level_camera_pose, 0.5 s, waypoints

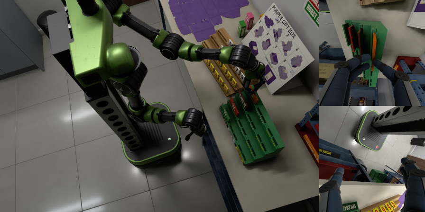R -24 1285 501, -30 87 39, -71 -48 52, 126, tips 0 -75 146, 12 74 147, -12 74 147. L 289 1113 608, 6 96 -28, 98 0 22, 6, tips 0 11 145, 12 -12 146, -12 -11 147. Base. Camera 2210, -13 89 44, 99 15 0
R494821375470587539429452552126t500500500i500500500m500500500 L572778402506596472598500522006t500500500i500500500m500500500 B500500500

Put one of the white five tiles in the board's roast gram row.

L561787445515596476594495534018t500506500i500495500m500494500
